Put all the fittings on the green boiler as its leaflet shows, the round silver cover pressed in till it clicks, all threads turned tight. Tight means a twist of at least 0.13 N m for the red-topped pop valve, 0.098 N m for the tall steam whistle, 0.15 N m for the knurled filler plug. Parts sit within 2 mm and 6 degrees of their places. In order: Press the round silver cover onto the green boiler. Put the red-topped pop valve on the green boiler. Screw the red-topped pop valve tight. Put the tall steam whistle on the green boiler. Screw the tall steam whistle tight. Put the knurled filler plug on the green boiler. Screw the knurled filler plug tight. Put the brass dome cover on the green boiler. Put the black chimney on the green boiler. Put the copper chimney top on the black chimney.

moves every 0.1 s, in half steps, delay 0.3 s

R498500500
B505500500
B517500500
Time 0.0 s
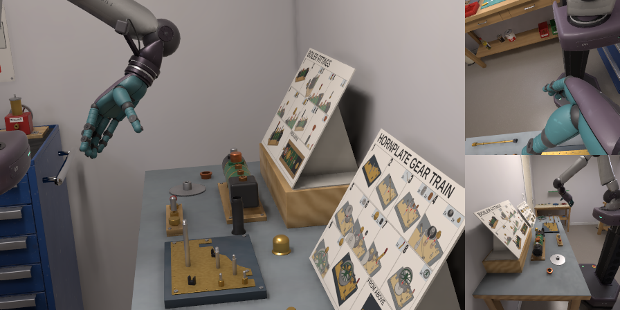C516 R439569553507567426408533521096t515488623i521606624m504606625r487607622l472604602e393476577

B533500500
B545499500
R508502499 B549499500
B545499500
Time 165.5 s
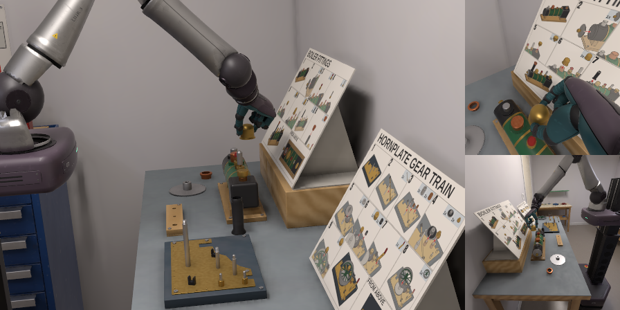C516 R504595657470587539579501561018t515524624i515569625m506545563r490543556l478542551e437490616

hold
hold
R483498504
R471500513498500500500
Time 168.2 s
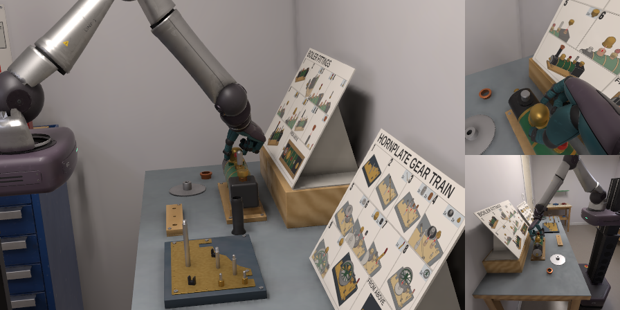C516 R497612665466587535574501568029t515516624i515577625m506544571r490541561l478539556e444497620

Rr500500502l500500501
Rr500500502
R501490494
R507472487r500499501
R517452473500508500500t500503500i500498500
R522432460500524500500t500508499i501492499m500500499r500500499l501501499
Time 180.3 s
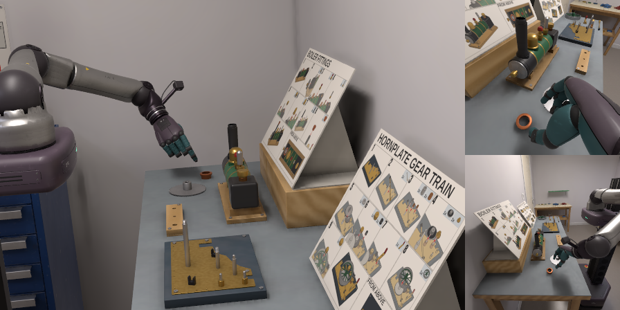C516 R465623706550586510520499402030t515516624i515579625m506544574r490540566l479540560e366548678

R531556507
R535562507
R532556505
R526544502
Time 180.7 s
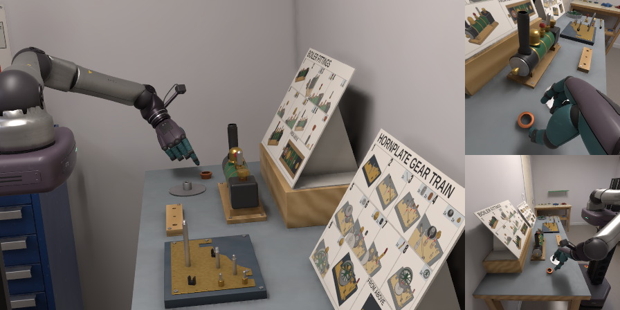C516 R467627707550586510520499402030t515516624i515579625m506544574r490540566l479540560e367549678

R516526502
hold
hold
hold
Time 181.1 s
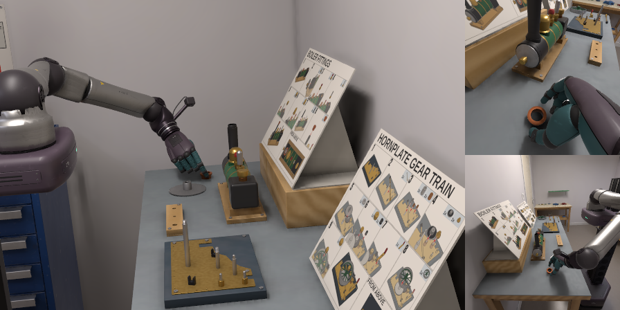C516 R472636708550586510520499402030t515516624i515579625m506544574r490540566l479540560e375557679

Rt500505500i499495500
hold
Rt500505500i500495500
Rt500504500i500495500
Rt500504500i500495500
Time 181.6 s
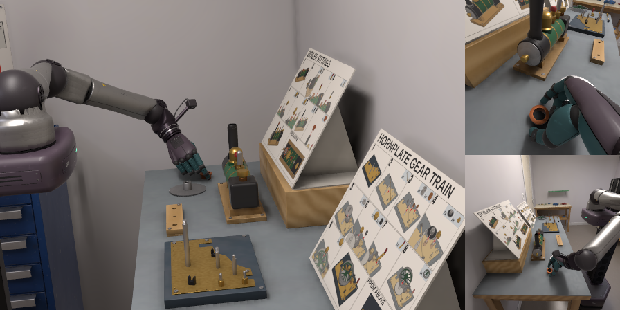C516 R473637708550586510520500402027t515518624i515576625m506544574r490540566l479540560e376558679

Ri500495500
Rt500504500i500495500
Rt500503499i500497499
Rt501509498i501491498m500500498r500501498l500500498
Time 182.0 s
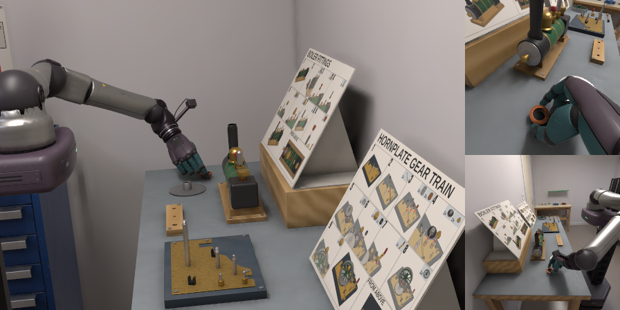C516 R473637708550586510520500402020t515523624i515571626m506544574r490540566l479540560e376558679

Rt501515496i502485496m501500497r500500497
R498496498t501516496i502483496r500500497l501500497
R498482498500498500500t501517496m500500497r500500497
R498462498m500500497r500500497l501500498
R500436496502490500500m500500497r500500497l500500498
R503414492502484500500m500500497r500500497l500500498
